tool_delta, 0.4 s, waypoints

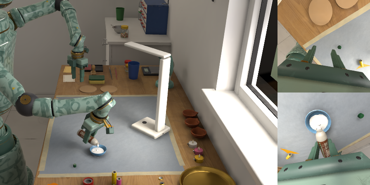R -171 825 1317, -32 92 21, -55 0 -83, 29. L -291 761 1813, -1 100 1, 78 1 -62, 50. Camera 880, 2 42 91, 100 -5 0

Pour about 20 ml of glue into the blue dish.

R500500500500500500494 L500500500
